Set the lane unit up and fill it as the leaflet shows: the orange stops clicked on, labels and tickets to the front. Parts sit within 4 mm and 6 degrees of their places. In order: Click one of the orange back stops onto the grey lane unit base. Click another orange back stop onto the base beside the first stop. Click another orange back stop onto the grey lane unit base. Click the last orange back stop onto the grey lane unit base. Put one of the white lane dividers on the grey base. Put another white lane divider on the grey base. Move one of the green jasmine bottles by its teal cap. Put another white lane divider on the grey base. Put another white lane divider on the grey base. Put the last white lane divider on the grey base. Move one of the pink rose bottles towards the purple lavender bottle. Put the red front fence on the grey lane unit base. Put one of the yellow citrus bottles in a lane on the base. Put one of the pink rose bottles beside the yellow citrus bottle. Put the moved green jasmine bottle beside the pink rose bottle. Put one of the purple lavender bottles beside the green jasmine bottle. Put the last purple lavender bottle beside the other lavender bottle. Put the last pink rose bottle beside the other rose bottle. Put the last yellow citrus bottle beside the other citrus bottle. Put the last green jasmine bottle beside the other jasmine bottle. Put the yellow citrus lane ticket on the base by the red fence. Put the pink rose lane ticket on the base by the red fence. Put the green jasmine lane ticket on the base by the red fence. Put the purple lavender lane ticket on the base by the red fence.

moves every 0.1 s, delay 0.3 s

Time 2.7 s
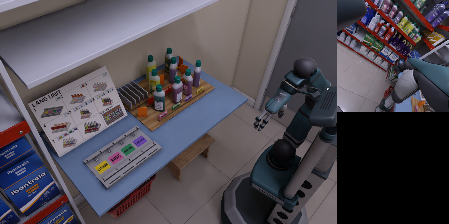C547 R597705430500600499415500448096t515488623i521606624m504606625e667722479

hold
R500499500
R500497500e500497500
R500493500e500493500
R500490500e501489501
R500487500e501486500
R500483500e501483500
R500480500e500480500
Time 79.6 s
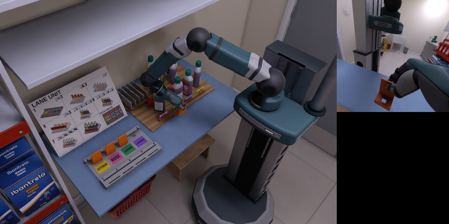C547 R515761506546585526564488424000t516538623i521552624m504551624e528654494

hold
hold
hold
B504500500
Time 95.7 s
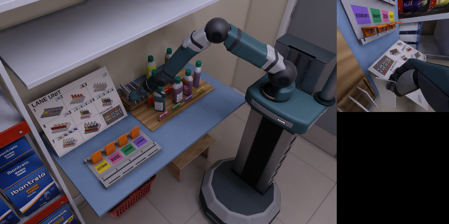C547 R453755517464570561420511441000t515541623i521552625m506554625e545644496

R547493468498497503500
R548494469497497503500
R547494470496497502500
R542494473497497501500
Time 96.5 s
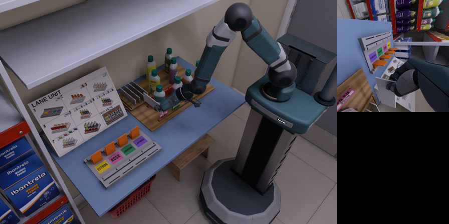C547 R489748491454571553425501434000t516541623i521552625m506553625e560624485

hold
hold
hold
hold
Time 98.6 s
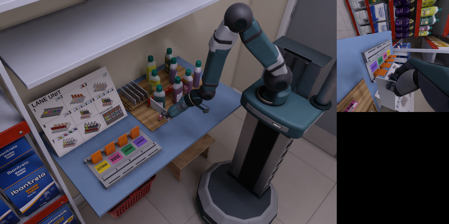C547 R494747479452572551427500432000t516541623i521553625m505553625e558620476

B569500500
B571500501
B571500501
B570500501
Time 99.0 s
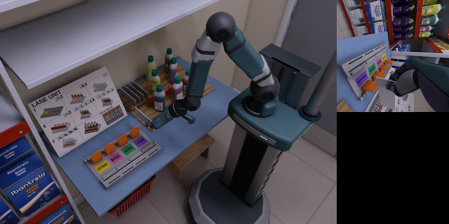C547 R476747462452572551427500432000t516541623i521553625m505553625e540620460

B567500500
B563500501
B556500501
B548500501
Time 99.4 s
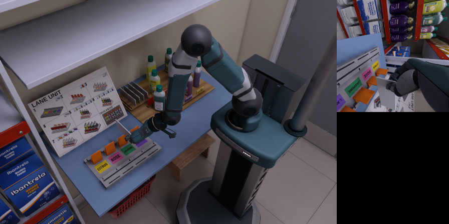C547 R455747442452572551427500431000t516541623i521553625m505553625e519620440

B539500500
B530500500
B520500500
hold
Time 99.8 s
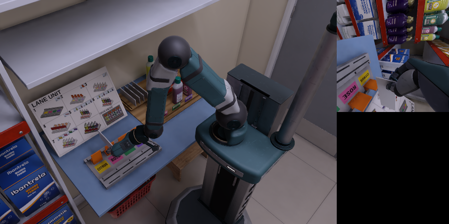C547 R438748426452572551427500431000t516541623i521553625m505553625e502620423

hold
hold
hold
R499500499500500500500
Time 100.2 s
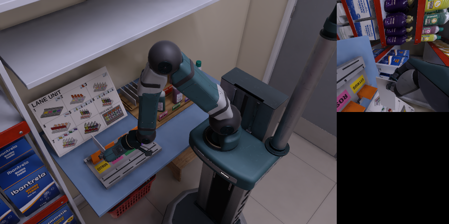C547 R433748421452572551427500431000t516541623i521553625m505553625e495620417

hold
hold
hold
hold
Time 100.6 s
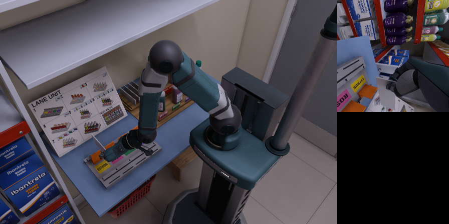C547 R433747421452572551427500431000t516541623i521553625m505553625e495620417

R493493501
R485489501
R475498496501499500500
R469514489500497499500
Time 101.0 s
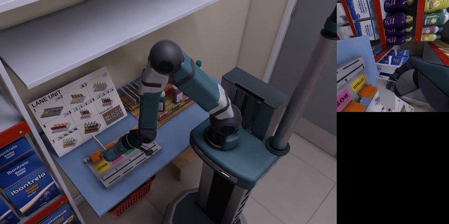C547 R433747421452572551427500431000t516541623i521553625m505553625e495620417

R473531485499497499500t506537478
R484541484498498501500
R496545488496500503500
R503543493496501504500
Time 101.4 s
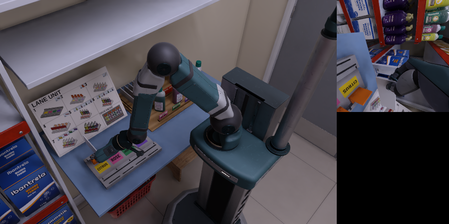C547 R423749419452572550429501430000t516541623i521553625m505553625e493622416

R505533497497501503500
R503522499498501502500
R502510499
hold
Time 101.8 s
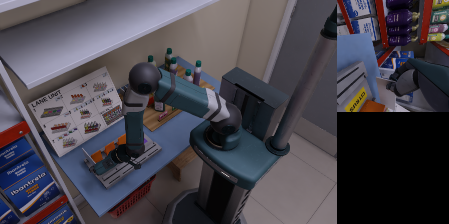C547 R421767415449572547429495430000t516541623i521553625m505553625e479638414

hold
R500500500
hold
hold
hold
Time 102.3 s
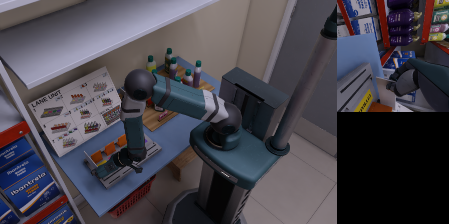C547 R421771415449573546428493431000t516541623i521553625m505553625e475644413

R501502501502499499500
R501504501503498499500
R501505501
R500504501501499500500
R500504501
R500503500
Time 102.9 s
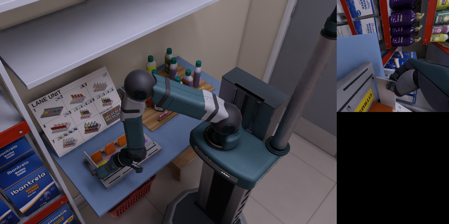C547 R422772415449572547429496429000t516541623i521553625m505553625e475644413

R500502500
hold
hold
R501500500
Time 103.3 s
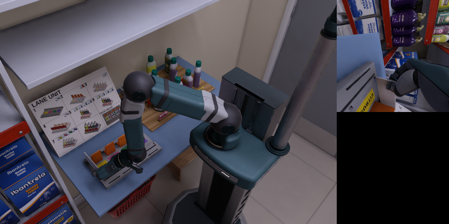C547 R422773415449572547429496429000t516541623i521553625m505553625e474646413

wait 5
R500500501500500500500
hold
Ri498473484m501483489
hold
hold
Ri498473484m502484490
hold
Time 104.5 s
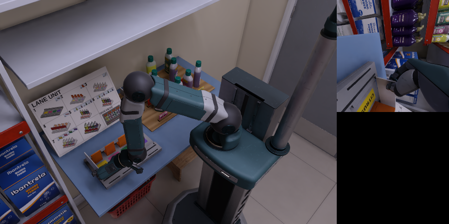C547 R422773416449572547429496429000t516541623i521553625m504553625e474646414

hold
R500498500
R500496500
R500495500
R500496500
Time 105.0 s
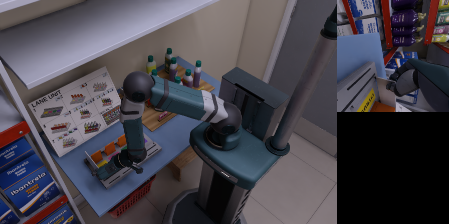C547 R422773416449572547429496429000t516541623i521553625m503552624e474646414

R500497500
hold
hold
hold
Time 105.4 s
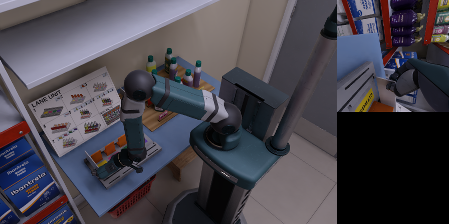C547 R422772415449572547429496429000t516541623i521553625m503552624e475644414

hold
R499502500502499498500t505537479
R499504499503497497500
R499504498503498498500
R500504499
R500504500
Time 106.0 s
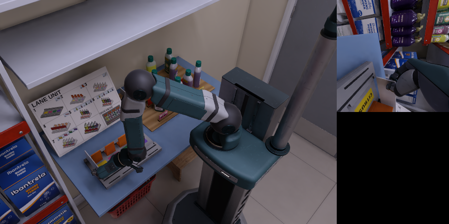C547 R422772415449572548430497429000t516540623i521553625m503552624e475644414

R500504500
hold
hold
hold
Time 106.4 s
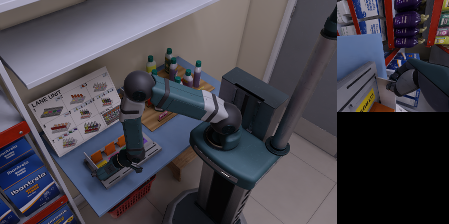C547 R422774415450572548431500427000t516540623i521553625m503552624e474645413

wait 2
R499500501
R499500502
R499501502
hold
R500502500
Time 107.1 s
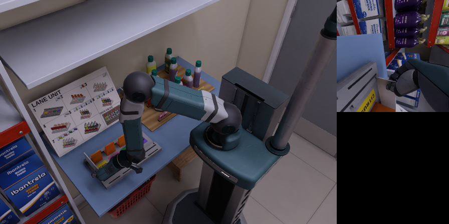C547 R421774415450571548431500427000t516540623i521553625m503552624e474646413

R499503500
R499505500
R500506500
R500507500
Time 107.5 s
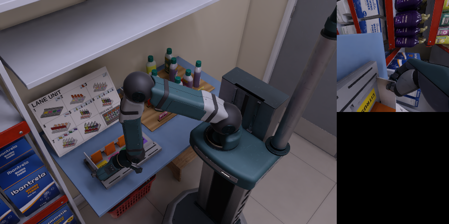C547 R421775415450571549431501428000t516540623i521553625m503552624e474646413

R501506499
hold
R500501500
R500500500
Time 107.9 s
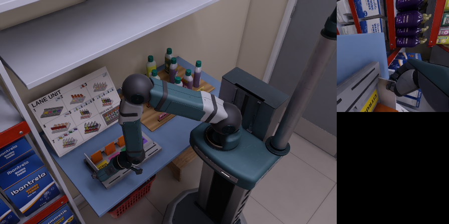C547 R421777415450571548431500428000t516540623i521553625m503552624e473648413

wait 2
Rt502520492i499485493m501492496
Rt501500500i500499500m500499500
R500501500t500498500i500502500m500502500
R500501500t500496500i499504500m500504500
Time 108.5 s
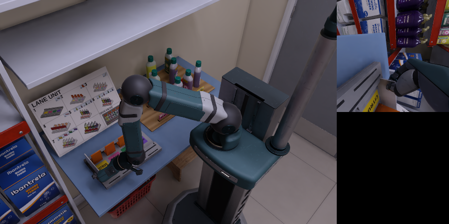C547 R421778415449571548431500428000t516540623i521553625m503552624e472649413

Rt500492500i500509500m500510500
Rt500491500i499510500m500510500
Rt500494500i500507500
Ri500502500
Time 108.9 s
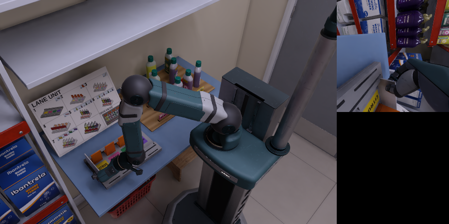C547 R421778415450571548431500428004t516536624i521556625m503555625e472649413

Rt500500501m501500501
hold
hold
hold
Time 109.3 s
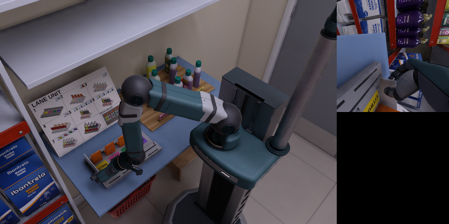C547 R421778415450571548431500428020t516529624i521564625m503564625e472649413

R500492500
R500479501
R500469512502502498500
R500466532504504495500
R500471546505507494500
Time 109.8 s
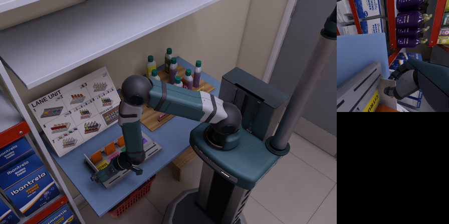C547 R421777415449571548431500428019t516530625i521563625m504563626e473648413

R499478549503508495500
R500487538501507497500
R500494520500504499500
hold
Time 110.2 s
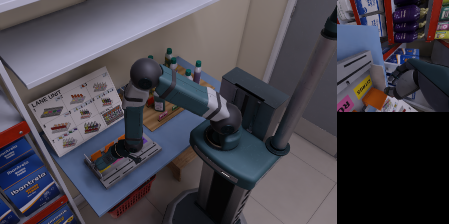C547 R422764426456572554428507431019t516530625i521563625m504563626e481635419

hold
R500500501
R500500501500500500500
hold
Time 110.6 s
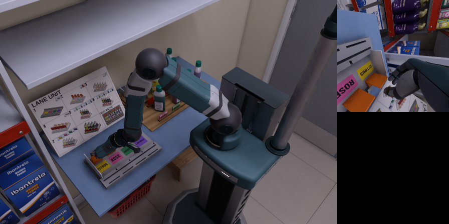C547 R422761436461572557424510436019t516530625i521563625m504563626e484632424

B494500500
B483500500
B470500500
B459500500
B449500500
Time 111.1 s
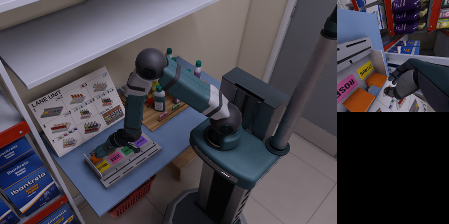C547 R422761436462572557423510436019t516530625i521563625m504563626e484632425

B441500500
B435500500
B432500500
B431500500
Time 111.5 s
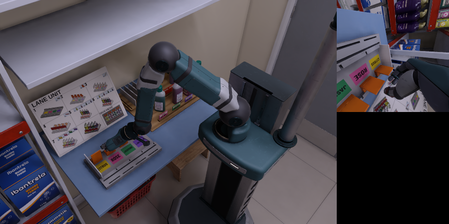C547 R433761447462572558423510436019t516530625i521563625m504563626e495632435

B433500500
B436500500
B443500500
B452500500
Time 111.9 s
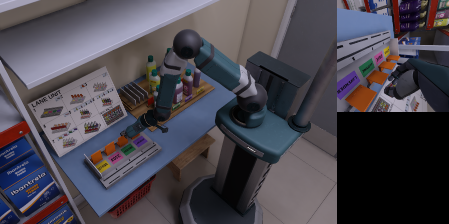C547 R454761466461572557423510436019t516530625i521563625m504563626e515632454

B462500500
B473500500
B486500500
hold
